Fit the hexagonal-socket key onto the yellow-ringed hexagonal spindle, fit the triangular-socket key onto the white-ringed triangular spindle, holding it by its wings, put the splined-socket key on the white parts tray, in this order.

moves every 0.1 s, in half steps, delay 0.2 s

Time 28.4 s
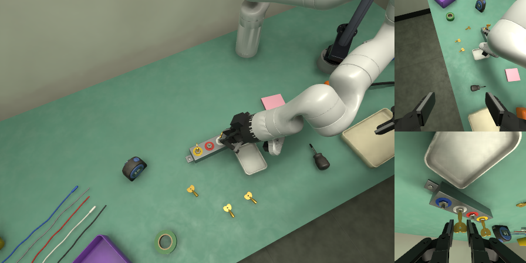C563 R516665332446581523459498409024e613586370 L590610294461592494485500599085e676510349

hold
R500502500498500499514
hold
R500502500
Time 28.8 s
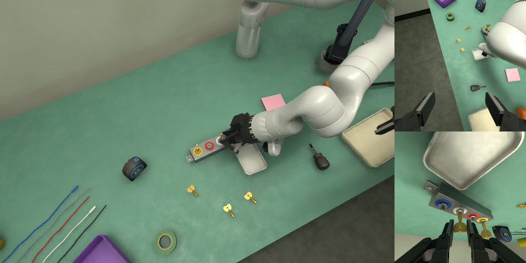C563 R516666332446581523459498409024e613586369 L590610294461592494485500599085e676510349

hold
R500498500
R503490500
R504476498
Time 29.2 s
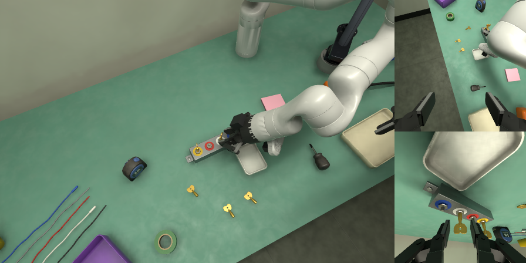C563 R516667332446581523459498409038e613586370 L590610294461592494485500599085e676510349

R508460497
R508450497
R507456495
R504472498
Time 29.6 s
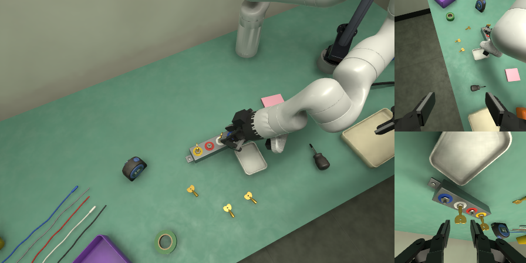C563 R518660332446581522459498409038e613583371 L590610294461592494485500599085e676510349

R503488500
hold
hold
hold
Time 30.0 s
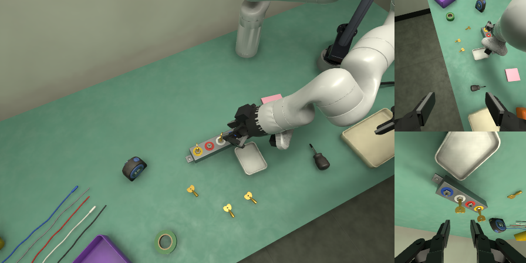C563 R519655332446581523459498409038e613579372 L590610294461592494485500599085e676510349

R491500489494502492500
R482498479485504484500
R467498468477508472500
R462506456469510462503
R450508451466512460503
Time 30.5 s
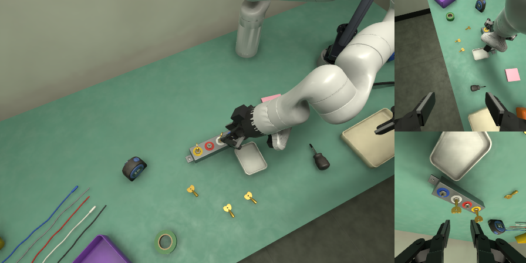C563 R516655329451585519457495410038e609576370 L590610294461592494485500599085e676510349

R455516448464512456500
R455518451467512455500
R458516453470512458500
R461516453470510458500
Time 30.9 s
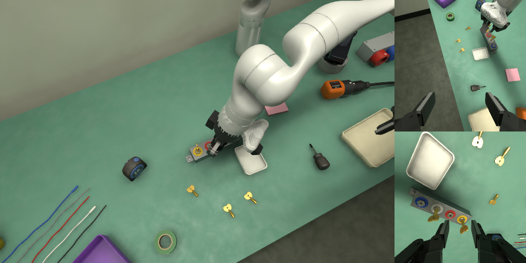C563 R507657319479598500447489416041e586560363 L590610294460592494485500599085e676510349

R460516455472510459500
R460518457475510459500e368506475
R463522457475510459500
R460530460477510459500
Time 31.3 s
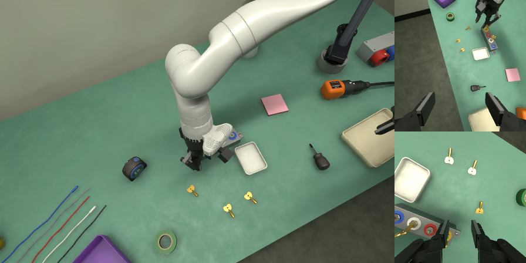C563 R498661309508598480437490423041e557554358 L590610294460592494485500599085e676510349

R463532460479508460500
R471538469482508469500
R480536480487506478500
R492524491
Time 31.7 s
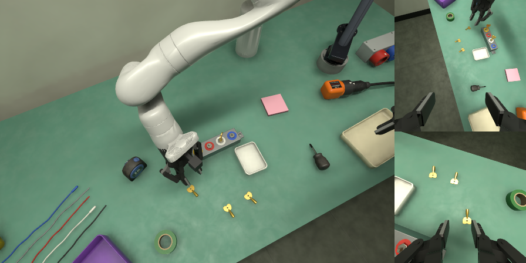C563 R490667300534587463430497429041e529561354 L590610294460592494485500599085e676510349

hold
R501500498498500499500
hold
R500504500500500500495
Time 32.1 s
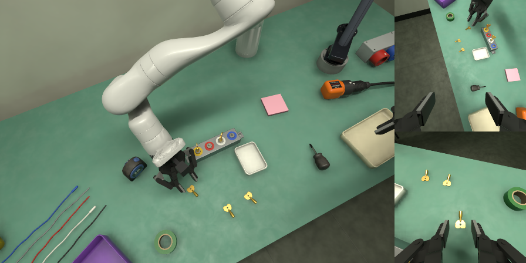C563 R488672297541581458428500431041e519567353 L590610294460592494485500599085e676510349

R503514497
R505526497500500500491
R505530497
R504526495498502499500
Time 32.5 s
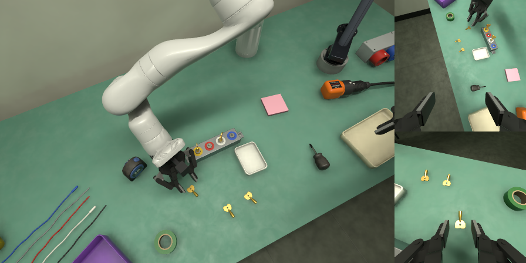C563 R488673297541581457428500431039e519568353 L590610294461592494485500599085e676510349

R501520496e499518492
R500518500500500500500
hold
R500502500
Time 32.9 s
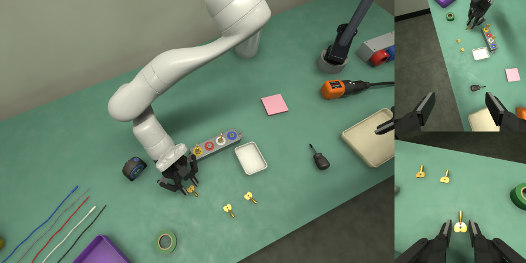C563 R489679296541580457427501431032e518572351 L590610294461592494485500599085e676510349

hold
hold
R500500500500500500494
hold
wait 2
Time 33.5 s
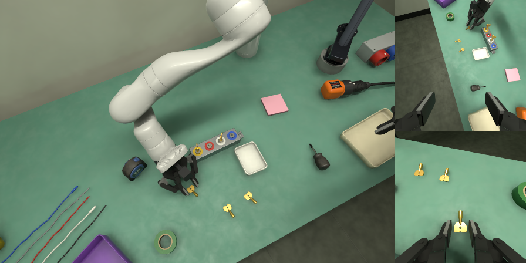C563 R489680296541580457428500431032e518572350 L590610294461592494485500599085e676510349

hold
hold
R500502500500500500490
R500502500500500500490
R500502500500500500490
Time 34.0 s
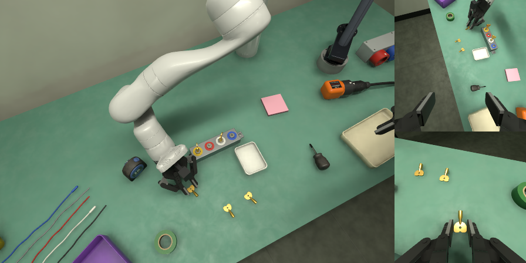C563 R489680296541580457428500431026e518572350 L590610294461592494485500599085e676510349

R500502500500500500490
R500496500500500500490
R500488500
R500474500
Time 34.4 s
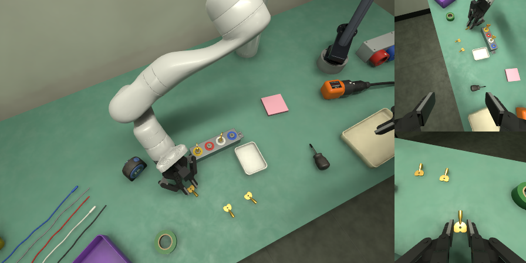C563 R489680296541580457428500431023e518572350 L590610294461592494485500599085e676510349

R500458500
R500458500
R500468500
R500482500
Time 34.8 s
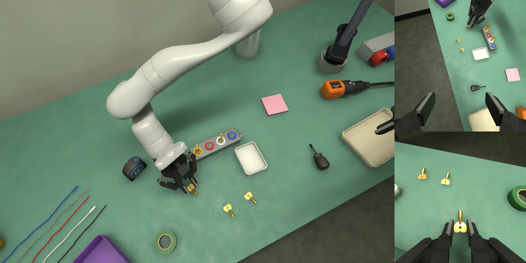C563 R489675296541580456428500431023e519569352 L590610294461592494485500599085e676510349

R501492498
hold
hold
R516500509500502500500
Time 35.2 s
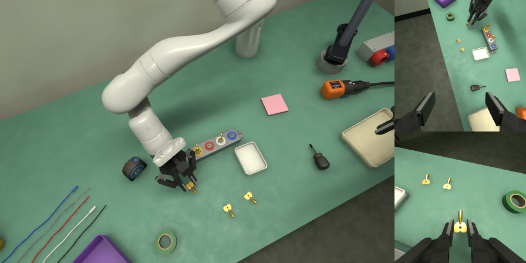C563 R489670296541580457428500431023e519566353 L590610294461592494485500599085e676510349

R537500522500504500500
R565496532502508501500e564462508
R584496547503512500500e580452514
R593496552503512500500e584446523
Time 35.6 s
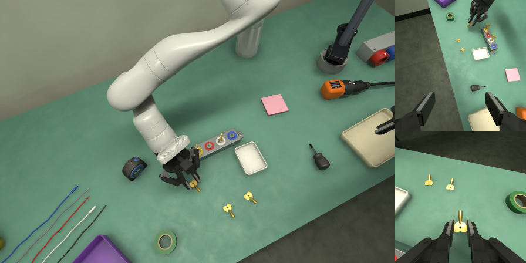C563 R492670298541580456427500432023e523563354 L590610294461592494485500599085e676510349

R593496555502512501500e580448527
R596494554503510500500e580450533
R596496554503512500500e576454537
R593498552501512498500e571460538
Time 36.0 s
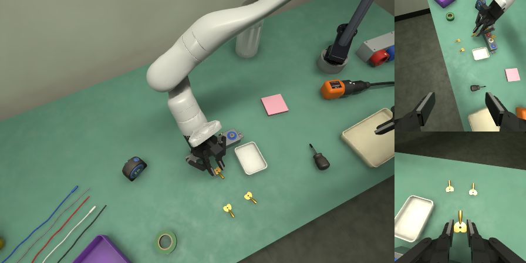C563 R512669309537580453421501439023e540552358 L590610294461592494485500599085e676511349

R586502548501510498500e565468535
R556512533e542490516
R528524516500502500500
R509520505
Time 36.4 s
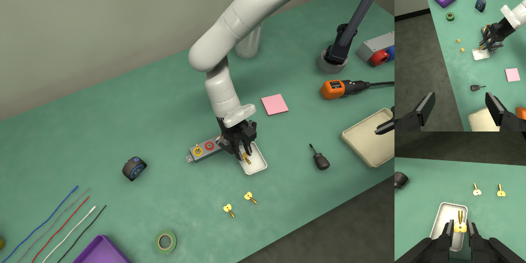C563 R532669320533581451416502446023e556544366 L590610294461592494485500599085e676511349

hold
hold
hold
hold
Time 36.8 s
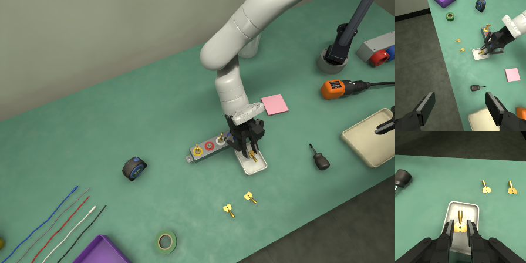C563 R536672322532581451415502447023e558545365 L590610294461592494485500599085e676510349

R497518500500502500500
R497534500
R499534502
R500522500
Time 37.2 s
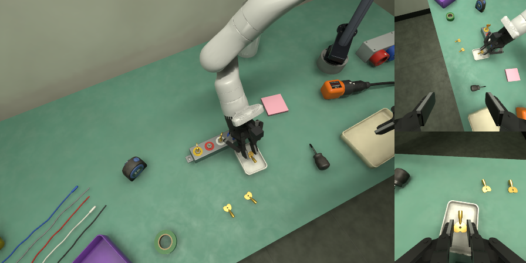C563 R536675322532581451415502448023e558546364 L590610294461592494485500599085e676510349

hold
R499504502
hold
hold
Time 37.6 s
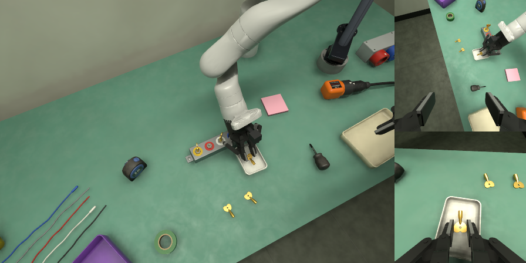C563 R536679322532581450415502448023e557551360 L590610294461592494485500599085e676510349

R500500500500500500514
hold
hold
hold
R500498500
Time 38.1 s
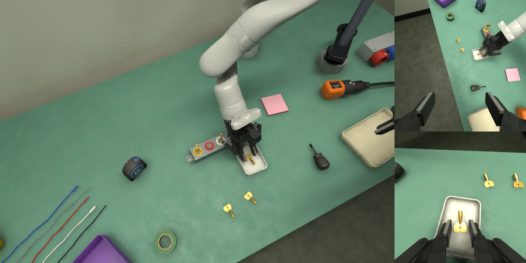C563 R535679322532581450415502448038e556551360 L590610294461592494485500599085e676510349

R500492500
R499482502e506486511
R498466506e507472522
R496452507500500500510e504458535
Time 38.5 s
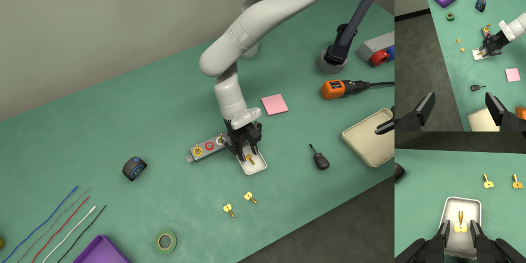C563 R535678322532581450415502448038e556550360 L590610294461592494485500599085e676510349

R495440506e502446547
R496432505500500500539e504442556
R499422502e506436566
R499420502503500500526e506438572
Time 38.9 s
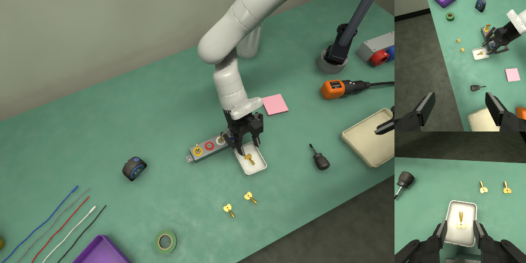C563 R534666324532580450415501448051e557542368 L590610294461592494485500599085e676510349

R498434499e507454559
R500456500e504472538
R502480501
hold
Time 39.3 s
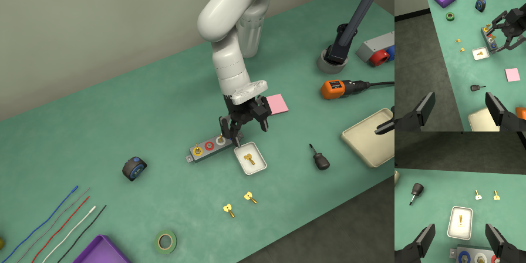C563 R534651324532581451414502448085e559529382 L590610294461592494485500599085e676510349

hold
hold
hold
hold
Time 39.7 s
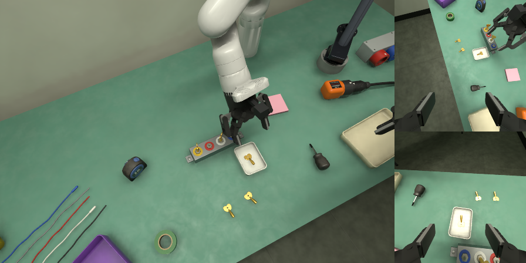C563 R534650324532581451415502448085e559528384 L590610294461592494485500599085e676510349

hold
hold
hold
hold
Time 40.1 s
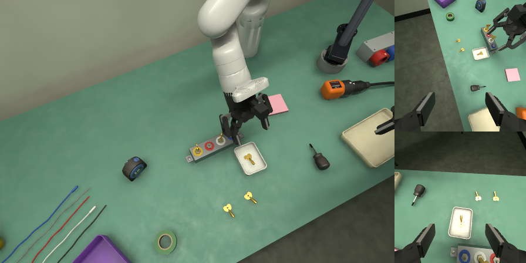C563 R534650324532581451415502448085e559528384 L590610294461592494485500599085e676510349

hold
hold
hold
hold
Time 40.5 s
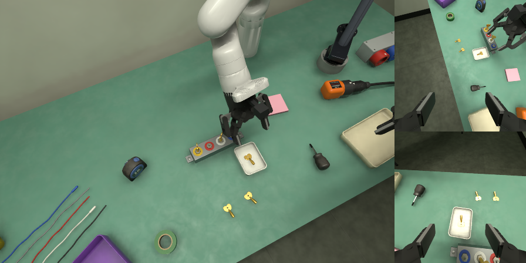C563 R534650324532581451415502448085e559528384 L590610294461592494485500599085e676510349

done
